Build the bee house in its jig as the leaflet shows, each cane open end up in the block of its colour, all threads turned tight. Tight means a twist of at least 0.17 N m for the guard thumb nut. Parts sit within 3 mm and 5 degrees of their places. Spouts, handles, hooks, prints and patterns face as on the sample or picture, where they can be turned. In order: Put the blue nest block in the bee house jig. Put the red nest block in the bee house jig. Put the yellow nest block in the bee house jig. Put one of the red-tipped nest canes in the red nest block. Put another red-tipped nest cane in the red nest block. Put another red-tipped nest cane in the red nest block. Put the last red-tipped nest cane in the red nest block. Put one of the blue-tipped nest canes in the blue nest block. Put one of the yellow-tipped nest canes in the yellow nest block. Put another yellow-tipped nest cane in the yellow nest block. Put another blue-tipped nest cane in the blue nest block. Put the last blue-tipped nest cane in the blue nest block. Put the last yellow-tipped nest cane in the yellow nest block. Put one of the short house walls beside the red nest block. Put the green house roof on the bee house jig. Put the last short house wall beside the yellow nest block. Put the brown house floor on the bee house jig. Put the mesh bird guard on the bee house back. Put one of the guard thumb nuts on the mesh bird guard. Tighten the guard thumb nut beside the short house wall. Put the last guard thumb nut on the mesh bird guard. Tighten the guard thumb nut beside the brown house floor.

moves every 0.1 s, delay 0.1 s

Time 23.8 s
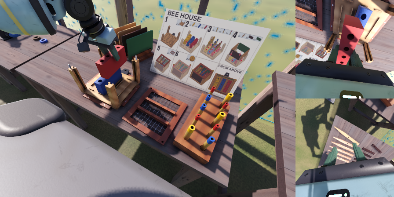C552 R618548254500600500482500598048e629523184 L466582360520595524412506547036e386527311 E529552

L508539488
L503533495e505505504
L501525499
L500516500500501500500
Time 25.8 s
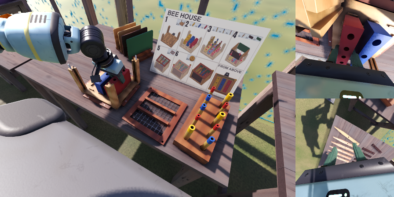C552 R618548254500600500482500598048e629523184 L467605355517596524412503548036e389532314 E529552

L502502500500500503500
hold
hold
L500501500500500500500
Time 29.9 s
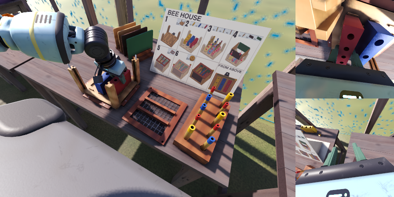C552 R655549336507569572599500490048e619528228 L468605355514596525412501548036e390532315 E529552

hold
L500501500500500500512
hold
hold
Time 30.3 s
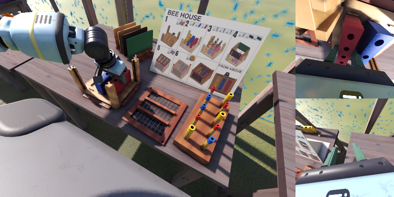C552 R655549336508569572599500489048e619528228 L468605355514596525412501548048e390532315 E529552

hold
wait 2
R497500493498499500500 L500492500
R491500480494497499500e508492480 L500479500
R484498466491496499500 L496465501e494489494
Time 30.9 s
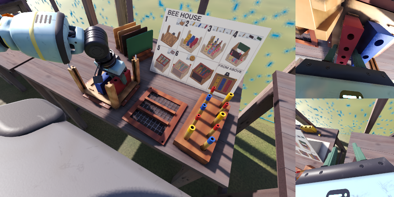C552 R654549333507571570600500491048e620526224 L468603354514596525412501548048e390531314 E529552

R479498454487494499500 L488456503e489489490
R477498449485493499500 L486461504497497500500e490490491
R476500447484493499500 L490478502493491499500
R476498448485493499500 L495489501492487499500
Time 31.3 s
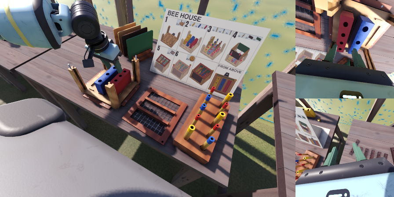C552 R646549317504581558600497498048e625523213 L464588356514596523411502546048e387528312 E529552

R476499447485493499500 L496493500491485499500
R476498447484493499500 L496493499491484498500
R476498447484493499500 L495493499490484498500
R476497447484494499500 L495493500490484498500
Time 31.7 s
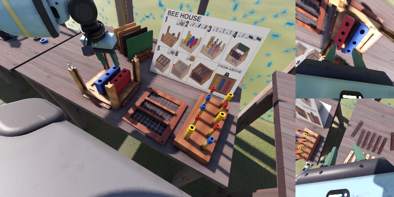C552 R636549294501592539600496509048e627520199 L462584356512598513404508526048e387527312 E529552

R476497447484494499500 L495492500491485498500
R476497447485493499500e500496478 L494492500491485498500
R477497447485493499500e500497479 L494491500490484498500e502495500
R479497453486494500500e500500483 L494490500490484499500
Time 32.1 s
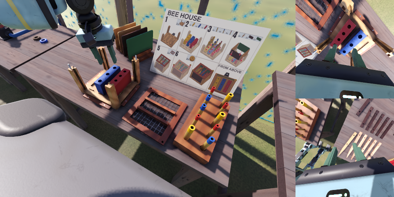C552 R625548271500598518598497519048e628519188 L459581356513599502401513501048e388526312 E529551

R483497462488495500500e500500488 L494489501490485499500
R490498476492497500500e499498493 L493490501490485498500
R496498490e500500497 L492489501491484498500
Re500500501 L492490501491484498500
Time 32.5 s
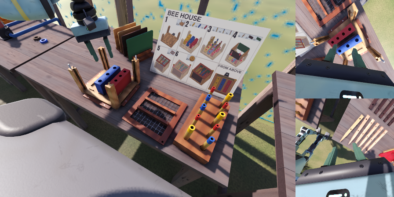C552 R618547254500600501596499526048e628519182 L456576356517598489405513472048e388524312 E529552

R500500500 L493488501491485498500
L492489501490485498500
L492488501490485498500
L492489501490485499500
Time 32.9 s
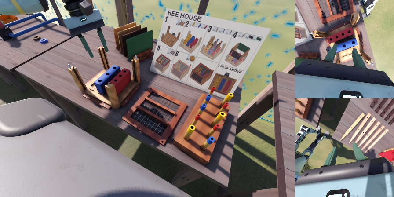C552 R618547254500600501596500526048e628519182 L453571357523595481413511452048e388524312 E529552

L493488502491484499500
L493488502491484498500
L493488501490485498500
L493488502490485498500
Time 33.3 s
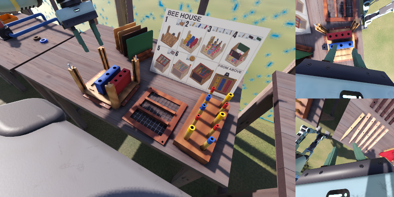C552 R618547254500600501596500526048e628519182 L449565358531591473429503429048e387525311 E529552

L493488502491484499500
L493488502491485499500
L493488502490485498500
L493489503490484498500
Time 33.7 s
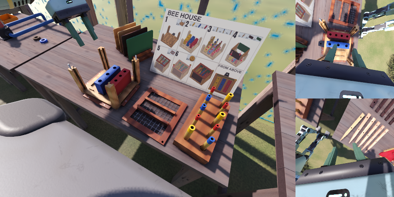C552 R618547254500600501596500526048e628519182 L447561358539587469445494416048e386525311 E529552

L493489503491484498500
L493488502491485498500
L493487502490485498500
L493488503490485498500
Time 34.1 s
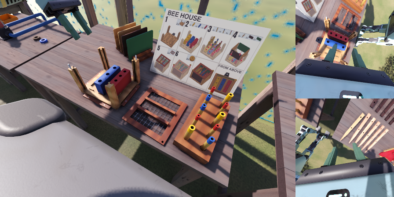C552 R618547254500600501596500526048e628519182 L444555360549581467466483408048e385526310 E529552

L493488504491484498500
L493488503491484499500
L493488503490485499500
L494489503490485498500
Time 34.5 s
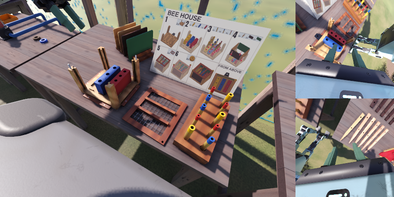C552 R618547254500600501596500526048e628519182 L440549361560574469491468406048e382526308 E529552

L493488504491485498500
L493489504492486498500
L495491503493489499500
L497495502495493499500
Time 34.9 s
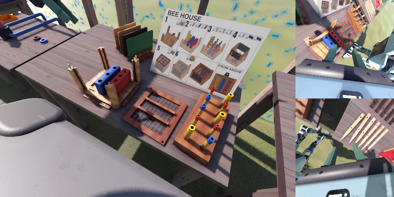C552 R618547254500600501596500526048e628519182 L438545363567569473508456410048e381527306 E529552

L499497501
L500499500500499500500
hold
hold
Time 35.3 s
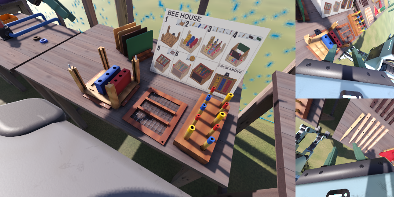C552 R618547254500600501596500526048e628519182 L437543363570567474514452413048e380527306 E529552

B500501497
B502505490
B505511479
B508516467
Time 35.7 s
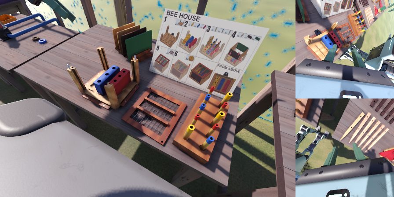C552 R618547254500600501596500526048e628519183 L437543363569567474514453413048e380527306 E529552

L499502502 B511521457
B514526448
B516529441
B517531435
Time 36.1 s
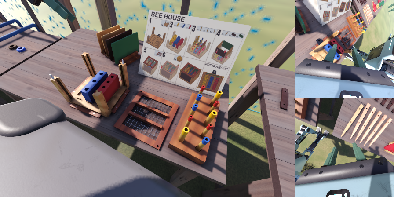C552 R618547254500600501596500526048e626519180 L437543363569567474514453413048e381527310 E529551

B518533431
B519534429
B519535428
B519534428
